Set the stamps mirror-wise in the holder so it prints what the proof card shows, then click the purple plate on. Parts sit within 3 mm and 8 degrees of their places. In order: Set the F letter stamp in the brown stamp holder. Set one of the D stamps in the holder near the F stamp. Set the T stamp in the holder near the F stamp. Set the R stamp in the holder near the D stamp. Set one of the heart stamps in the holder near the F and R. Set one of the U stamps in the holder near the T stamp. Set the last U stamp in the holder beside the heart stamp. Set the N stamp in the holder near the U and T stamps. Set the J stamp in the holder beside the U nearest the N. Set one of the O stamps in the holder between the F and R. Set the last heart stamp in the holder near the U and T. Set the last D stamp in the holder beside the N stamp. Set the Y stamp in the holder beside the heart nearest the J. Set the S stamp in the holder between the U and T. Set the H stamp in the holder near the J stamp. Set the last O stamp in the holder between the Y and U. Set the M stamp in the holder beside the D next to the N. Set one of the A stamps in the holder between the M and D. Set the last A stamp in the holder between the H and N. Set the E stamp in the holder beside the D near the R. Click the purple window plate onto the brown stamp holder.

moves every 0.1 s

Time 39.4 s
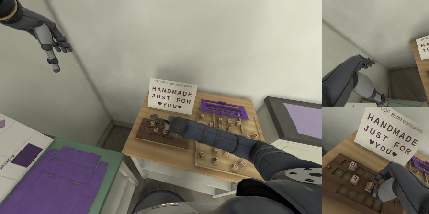C550 R507651336475597495523510597005t515532624i516559626m507545563r490543556l478542551e590612289 L425547339500600500522500402096t515512623i521394624m504394625r487393622l472396602e376539269

R502503500e501498502
R501504500t503517494
R501503501
R502502501
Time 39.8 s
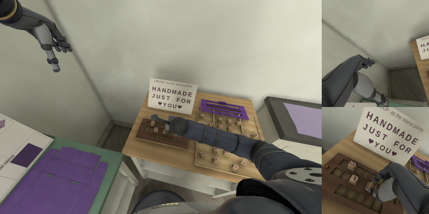C550 R508652336475597495524510597005t516532624i516559626m507545563r490543556l478542551e591612290 L424547339500600500522500402096t515512623i521394624m504394625r487393622l472396602e376539269

R502502500500500499500
R500503499500500498500
R497504499501499493500
R495504499503499488500
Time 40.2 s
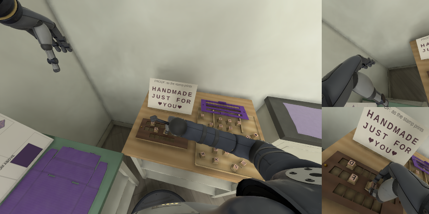C550 R508653336480598496523509597005t516532624i516559626m507545563r490543556l478542551e589612290 L424547339500600500522500402096t515512623i521394624m504394625r487393622l472396602e376539269

R493504499503500485500
R493504499503500484500
R495502499502500490500
hold
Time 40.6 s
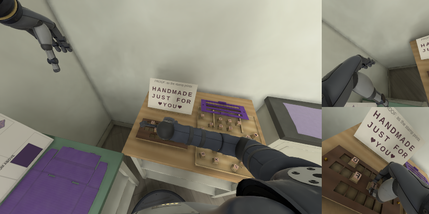C550 R506655336500600500524500597005t516532624i516559626m507545563r490543556l478542551e580614294 L425547339500600500522500402096t515512623i521394624m504394625r487393622l472396602e377539269

hold
hold
Rt502513496i502487495
R500500500t501504499i501495499
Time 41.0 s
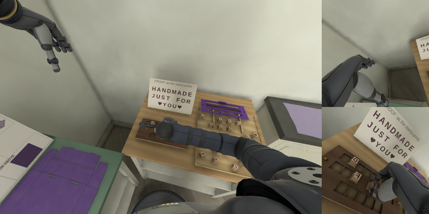C550 R506655336500600500524500597005t516532624i516559626m507545563r490543556l478542551e579614294 L424547339500600500522500402096t515512623i521394624m504394625r487393622l472396602e376539269

Rt500499500i500501500
R500500500t500498500i500502500
R500499500t500497500i500503500
R500498500t500496500i499504500
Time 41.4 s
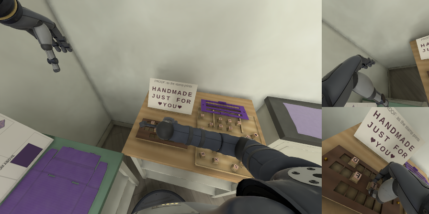C550 R506654336500600500524500597009t516529624i516562626m507545563r490543556l478542551e579614294 L424547339500600500522500402096t515512623i521394624m504394625r487393622l472396602e376539269

R500495500t500497500
R501490500500499500500i500504500m500498503r500500503l500498504
R505481499500497500500t500498500i500504499m500499504r500499504l500499503
R512476499500495500500m499499507r500498507l501498506
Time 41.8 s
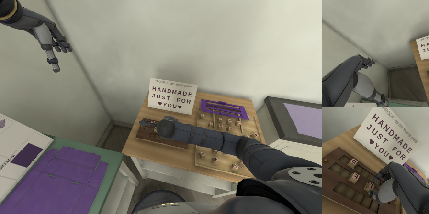C550 R507650336500600500522500598014t515526624i515567626m507544565r490542558l478540553e581613295 L425547339500600500522500402096t515512623i521394624m504394625r487393622l472396602e376539269

R527482498500488500500m499499507r500499504l500500503e538480500
R543491497500480500500m500500507r500501503l500500503e562468490
R557497495500473500500m500499503r500500502l500500502e579453477
R564499493500470500500m500500502e583436467
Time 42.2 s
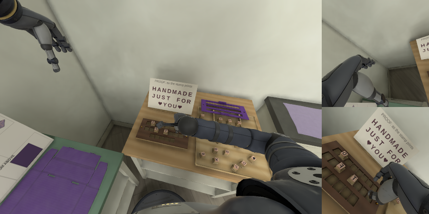C550 R524645335500600500495500600016t515525624i515569625m506543573r490542563l478540557e605600290 L425547339500600500522500402096t515512623i521394624m504394625r487393622l472396602e377539269

R567500491499468500500
R566500492499468500500m500501501r500499501l501500501
R558499493500471500500r500499501
R551500494499475501500r500499501
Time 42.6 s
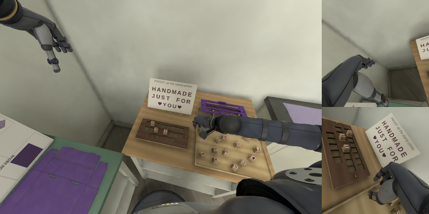C550 R551645331501600500451500587016t515525624i515569625m506543574r490540565l479540559e630568275 L424547339500600500522500402096t515512623i521394624m504394625r487393622l472396602e376539269

R546501496499479501500r500500501l500499501
R537501498500483501500
R528502498500487500500
R524503498500488500500
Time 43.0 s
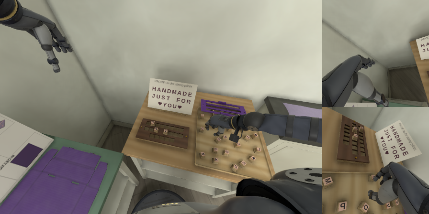C550 R568645330500600500430500572016t515525624i515569625m506544574r490540566l479539560e634553268 L424547339500600500522500402096t515512623i521394624m504394625r487393622l472396602e376539269

R524503497500488500500
R524503497500488500500
R525506497500488500500
R526510497500487500500
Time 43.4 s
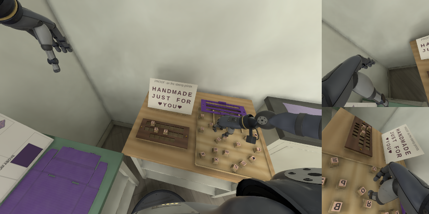C550 R579647329500600500419500558016t515525624i515569625m506544574r490540566l479539560e634549266 L425547339500600500522500402096t515512623i521394624m504394625r487393622l472396602e376539269

R526511498500486500500
R521510498500489500500
R513507499500493501500
R506504499500496500500
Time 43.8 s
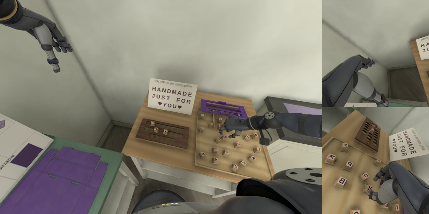C550 R588651328500600500411500545016t515525624i515569625m506544574r490540566l479539560e634550266 L424547339500600500522500402096t515512623i521394624m504394625r487393622l472396602e376539269

R502501499
hold
hold
R500501500i500501500
R500505500t500502500i500499500
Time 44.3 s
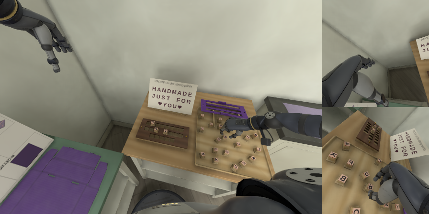C550 R588652328500600500410500544016t515525624i515569625m506544574r490540566l479539560e634551267 L424547339500600500522500402096t515512623i521394624m504394625r487393622l472396602e376539269

R500509500t500507499i500494499m500500499r500500499l500500499
R500511500t500501500i499500500m500500501r499500500l501500500
R500512500t500505499i500495499m500500499r500500499l500500499
R500511499t500500501i500499501m500500501r500500501l500501500
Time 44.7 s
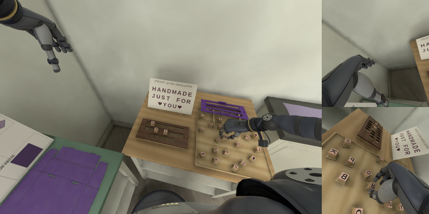C550 R588656328500600500410500544011t515529624i515567625m506543574r490540565l479539559e634554268 L425547339500600500522500402096t515512623i521394624m504394625r487393622l472396602e376539269

R500508499t500502501i500497501
Rt500502501i500498501l500500501
Rt499505500i500495500
Rt500506500i501494500
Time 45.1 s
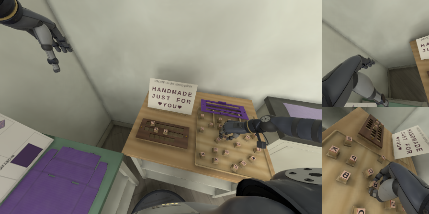C550 R588659328500600500410500544007t515532625i515563626m506543574r490540566l478539560e634555269 L424547339500600500522500402096t515512623i521394624m504394625r487393622l472396602e376539269

Rt500503500
R500496501t501507498i501493498m500500499r500500499l501500499
R500491501t501513495i502487495m500500497r500500497l501500497
R497480500500498500500t502518493i503483493
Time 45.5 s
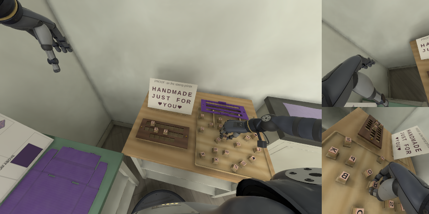C550 R588657328500600500410500544004t515533625i516561626m506544573r490540565l479539559e634554268 L424547339500600500522500402096t515512623i521394624m504394625r487393622l472396602e376539269

R492471500500496500500m500500497r500500497l501500497
R479470503500490500500t502518494i503483494m500500497r500500497l501500497
R463476505500483500500m500500497r500500497
R446487507500475500500m500500497r500500497l500500498
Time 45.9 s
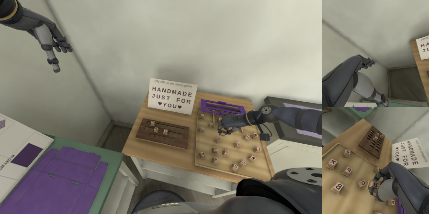C550 R579645330500600501405500530003t515534624i517561626m507544569r490540561l479539555e634552268 L424547339500600500522500402096t515512623i521394624m504394625r487393622l472396602e376539270

R435496509499469500500m500500497r500500497l500500498
R429500510499467500500e475553545
R427500510500466500500m500500497r500501498l500501498
R427499510501465500500
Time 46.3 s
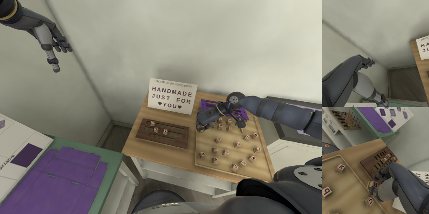C550 R549644333500600500402500482003t515534624i518561626m507544566r491540558l479539553e623573285 L424547339500600500522500402096t515512623i521394624m504394625r487393622l472396602e376539269

R427500508502466500500
R427500508504466500500t503517494m500501498r499501499l500501499
R427499508505466501500e434520548
R427499508507465502500e430512543
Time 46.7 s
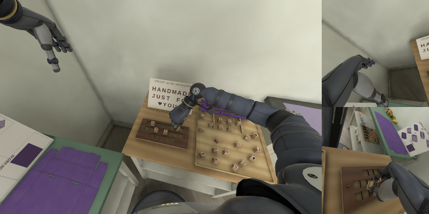C550 R518644337499600505424502435004t516534624i518561626m507545563r490541557l478541552e598587308 L425547339500600500522500402096t515512623i521394624m504394625r487393622l472396602e376539269

R428499508508466504500t503517494r500501499l500501499e427507536
R431500507507467505500e427503527
R437500506506470505500e431498520
R452503504506476505500
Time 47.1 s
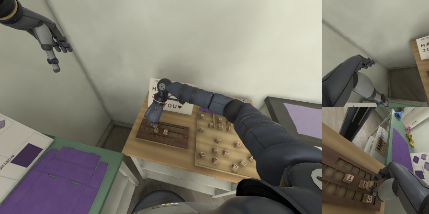C550 R488644341488599512463507407004t516534624i518561626m507545563r490542556l478542551e567588320 L425547339500600500522500402096t515512623i521394624m504394625r487393622l472396602e376539269

R469508503505484505500
R485513502504492504500
R496516500502497503500
R500513500
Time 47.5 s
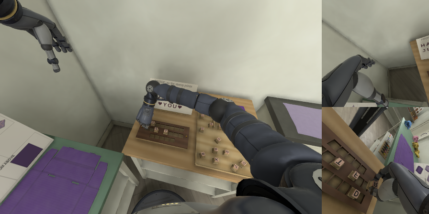C550 R479649342481597515478510403004t516534624i518561626m507545563r490542556l478542551e557590320 L425547339500600500522500402096t515512623i521394624m504394625r487393622l472396602e376539269

R500508500
Rt504517494r500501499
R500501499
hold
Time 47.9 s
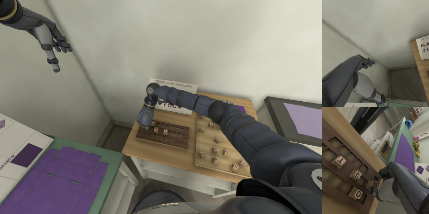C550 R479651342480597515478510403004t517534624i518561626m507545563r490543556l478542551e557591320 L425547339500600500522500402096t515512623i521394624m504394625r487393622l472396602e376539269

hold
R500501500500502500500
R499503500500504500500
R499504500
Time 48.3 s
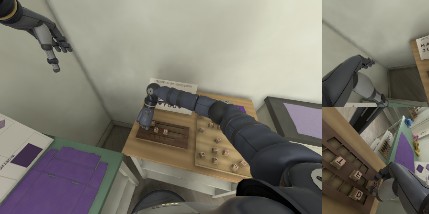C550 R479652342481597515475510404004t518534624i518561626m507545563r490543556l478542551e557591319 L424547339500600500522500402096t515512623i521394624m504394625r487393622l472396602e376539269

R500505500500501500500
R501504499
R502502498
R501501499500500499500
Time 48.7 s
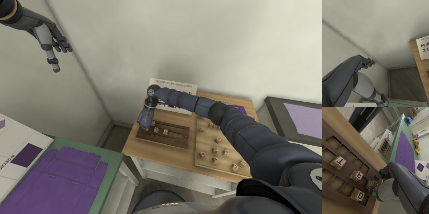C550 R479653341481597516474510404004t518534624i518561626m507545563r490543556l478542551e557592319 L425547339500600500522500402096t515512623i521394624m504394625r487393622l472396602e376539269

R500503500499500498500
R499504501495501494500
R497505503492501490500
R496507504490501488500
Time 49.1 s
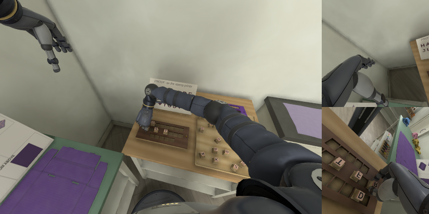C550 R479654342489599510474506404004t517534624i517561626m507545563r490543556l478542551e550591320 L424547339500600500522500402096t515512623i521394624m504394625r487393622l472396602e376539269

R496507503490500488500
R497502502494500493500
hold
hold
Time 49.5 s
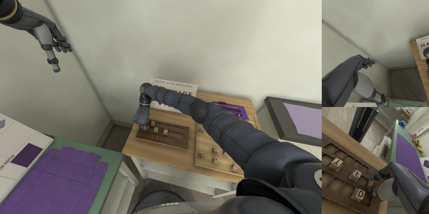C550 R478656342500600500474500403004t518534624i518561626m507545563r490543556l478542551e539589319 L425547339500600500522500402096t515512623i521394624m504394625r487393622l472396602e377539269

hold
Rt502513496i501486495
R500500500t501504499i500495499
Rt500499500i500501500
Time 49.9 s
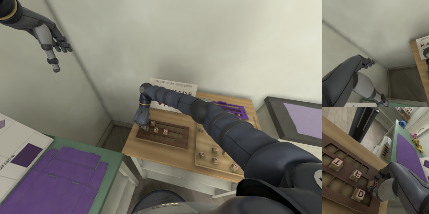C550 R478656342500600500474500403005t518533624i517561626m507545563r490543556l478542551e539589319 L425547339500600500522500402096t515512623i521394624m504394625r487393622l472396602e376539269

Rt500498500i500502500
Rt500497500i500504500
R500498500t500497500i500504500
R500495500i500504500
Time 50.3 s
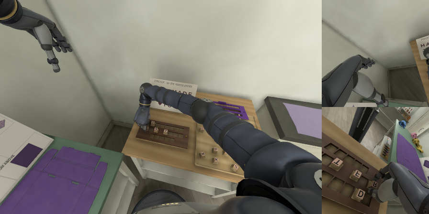C550 R478656342500600500474500403010t518530625i517565626m507545563r490543556l478542551e539589319 L424547339500600500522500402096t515512623i521394624m504394625r487393622l472396602e376539269

R501490500t500496500i500504500m500499503r500499502l500499501
R503481500500501500500t499496500i499503500m500500506r500498506l501498505
R508474500500502500500t498497500i498502500m500500506r500499504l500499504
R521478498500504500500t498498500m500500506r500498504l501498504e534494506
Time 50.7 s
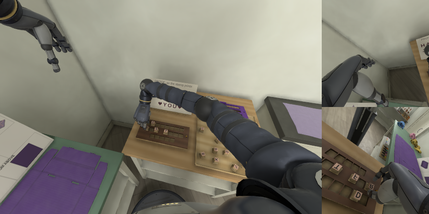C550 R479648342500600500473500404016t517526625i516569626m507544568r490541560l478540554e544587321 L425547339500600500522500402096t515512623i521394624m504394625r487393622l472396602e376539269

R537487497500507500500m500499505r500499505l500499504
R552495496499510500500m500500502l501499504
R563499495499512500500m500500502
R568500495499513500500r500500502l500500502
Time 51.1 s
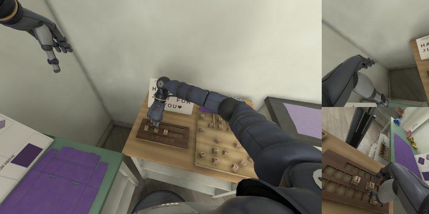C550 R500645341500600500460500408017t515525625i516569626m507544572r490540565l479539559e569588320 L425547339500600500522500402096t515512623i521394624m504394625r487393622l472396602e376539269

R568500494500514500500l500500501e569496479
R567500494500514500500m500500501e564491475
R567500494499513500500e559488471
R568500495499513500500
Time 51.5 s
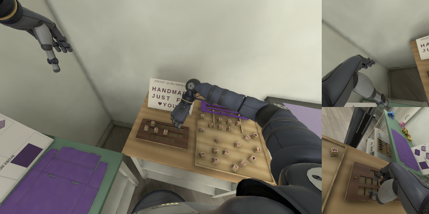C550 R530645339500600500442500419016t515525625i516569626m507544574r490540566l479539560e598585309 L424547339500600500522500402096t515512623i521394624m504394625r487393622l472396602e376539269

R568500495499513500500
R568500495500513500500
R568500494500514499500
R568500494500514499500
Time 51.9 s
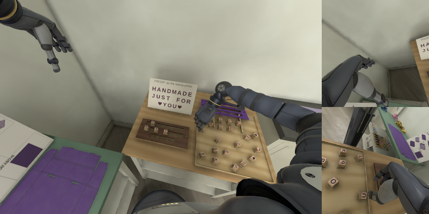C550 R559645336500600500426500432016t515525625i516569626m507544574r490540566l479539560e617577293 L424547339500600500522500402096t515512623i521394624m504394625r487393622l472396602e376539269

R567500494500513500500
R567500495500513500500
R568500495499513500500
R568500495499513500500
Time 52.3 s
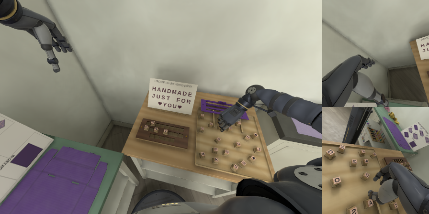C550 R589645334500600500414500448016t515525625i516569626m507544574r490540566l479539560e628568281 L424547339500600500522500402096t515512623i521394624m504394625r487393622l472396602e376539269

R567501494500513500500
R567504494500513499500
R565507495500513499500
R556512496500511500500
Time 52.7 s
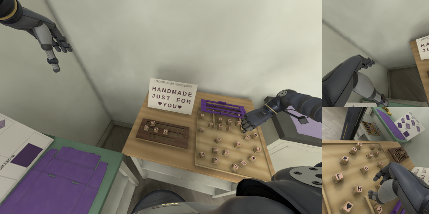C550 R618646332500600500406500467016t515525625i516569626m507544574r490540566l479539560e631563276 L424547339500600500522500402096t515512623i521394624m504394625r487393622l472396602e376539269

R545516496500509500500e496508507
R528514497500506499500
R514507500
R504504500
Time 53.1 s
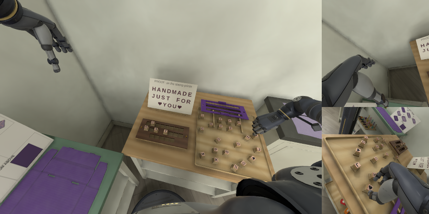C550 R632652331500600500403500476016t515525625i516569626m507544574r490540566l479539560e629567278 L424547339500600500522500402096t515512623i521394624m504394625r487393622l472396602e376539269

R500501500
hold
hold
R500504500t500501500i500499500
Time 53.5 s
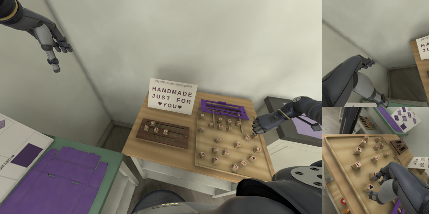C550 R632652331500600500403500475016t515525625i516569626m507544574r490540566l479539560e629567278 L424547339500600500522500402096t515512623i521394624m504394625r487393622l472396602e376539269

R500508501t500506499i500494499r500500499
R500512501t500502500i500497500r500501500
R499512500t500506499i500495499m500500499r500500499l500500499
R500510500t500502500i500498500m499500500r500500501l501500500
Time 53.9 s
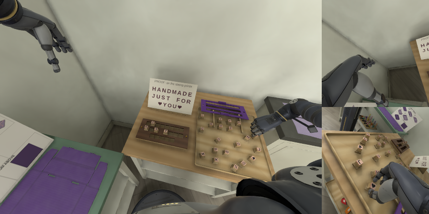C550 R632656331500600500403500475011t515528624i516565625m507544574r490540566l479539559e628570279 L424547339500600500522500402096t515512623i521394624m504394625r487393622l472396602e376539269

R500507500t500504500i500496500
R500504500m500500501
Rt499503500i500496500
Rt500501499i500498499
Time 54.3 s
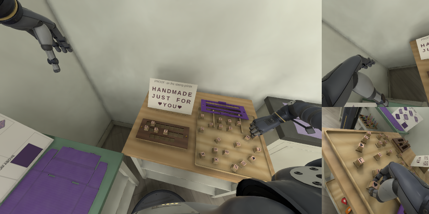C550 R632658331500600500403500475006t515531624i516562626m506543574r490540566l479539560e627572280 L424547339500600500522500402096t515512623i521394624m504394625r487393622l472396602e376539269

Rt500508498i501492498m500500498r500500498l500500499
R500496500t501514495i502486495m500500497r500500497l500500497
R499490500500501500500t502516495i503485495m500500497
R497479500t502516495i503484495m500500497r500500497l501500497
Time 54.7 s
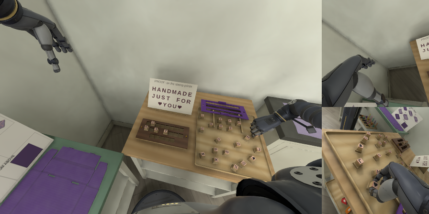C550 R632656331500600500403500476004t515533624i516561625m506544572r490540564l479539557e627570279 L424547339500600500522500402096t515512623i521394624m504394625r487393622l472396602e376539269

R493471499500503500500m500500497r500500497l501501497
R480471500500508500500m500500497r500500497
R464477500500514500500i501485494m500500497r500500497l500500498
R449487500500521501500m500500497r500500497l500500498
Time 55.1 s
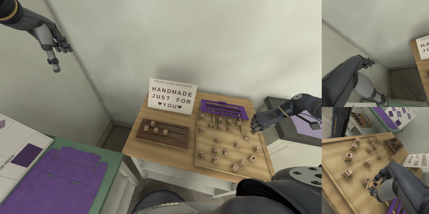C550 R623645332501600500401501487004t515533624i517560625m507544568r491540560l479540554e632559272 L424547339500600500522500402096t515512623i521394624m504394625r487393622l472396602e376539269

R438495500500526501500
R432499500500528501500m500500497r499501498l500501498
R432500500500528500500
R440500499500524500500
